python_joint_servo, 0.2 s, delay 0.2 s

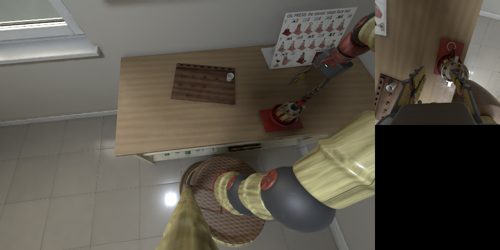R joints 23 4 23 89 0 64 33, 534 -215 225, 0 0 -100, -83 -56 0, 69. Torso joints 174. Base. Camera 32 202 779, 35 8 -93, 23 -97 0
arm.servo_j([0.406, 0.068, 0.401, 1.554, 0.000, 1.117, 0.571])
arm.gripper.move(0.069)
torso.move(0.174)
base.move(0.000, 0.000, 0.000)

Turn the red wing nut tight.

arm.servo_j([0.453, -0.016, 0.422, 1.643, -0.004, 1.087, 0.365])
